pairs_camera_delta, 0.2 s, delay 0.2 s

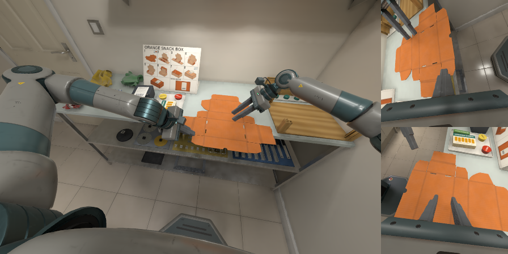R 237 -62 678, -57 48 67, 15 -74 66, 40. L 6 29 603, 53 30 80, -14 95 -27, 0. Base. Head 10 48. Camera 1399, 0 -67 -75

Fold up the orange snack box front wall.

R: position x=-20 y=+11 z=+17 rotation rx=-0.1 ry=+0.3 rz=+0.4 | L: position x=+19 y=+26 z=+0 rotation rx=+0.7 ry=+2.3 rz=-0.4 grip=+1 | base forward=+0 left=+0 turn_left=+0.0 | head pan=+0.1 tilt=+0.0
